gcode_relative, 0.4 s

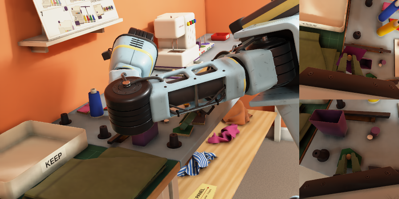R 412 106 27, 52 36 -78, 56 -83 -1, 14. L 509 282 154, 41 3 -91, 7 -100 0, 14. Base. Camera -226 1056 551, 59 -73 -35, -79 -60 -10

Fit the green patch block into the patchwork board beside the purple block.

T1 G91 G1 X7.4 Y-16.4 Z33.7 A0.0 B0.0 C0.0 S0.0
T2 G91 G1 X0.0 Y0.0 Z0.0 A0.0 B0.0 C0.0 S0.3
